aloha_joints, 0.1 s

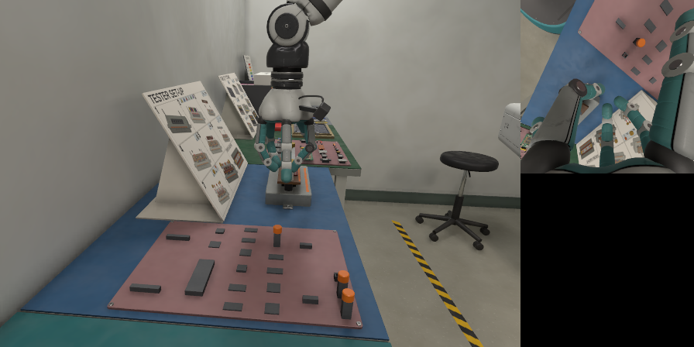R joints -14 29 107 0 44 10, 561 120 127, 0 -1 -100, 100 6 0, 24, tips 0 -19 147, 113 -37 129, 11 16 146, -12 16 147, -112 -36 130. Torso joints 694. Camera 358 720 322, 37 -87 -32, -92 -40 2
[-0.236, 0.514, 1.865, -0.006, 0.766, 0.180, 0.15, 0.000, -0.019, 0.147, 0.113, -0.037, 0.129, 0.011, 0.016, 0.146, -0.012, 0.016, 0.147, -0.112, -0.036, 0.130, 0.694]

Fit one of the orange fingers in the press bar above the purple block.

[-0.347, 0.537, 1.867, 0.002, 0.736, 0.115, 0.16, 0.000, -0.020, 0.147, 0.113, -0.036, 0.129, 0.012, 0.016, 0.147, -0.012, 0.017, 0.147, -0.112, -0.037, 0.130, 0.694]
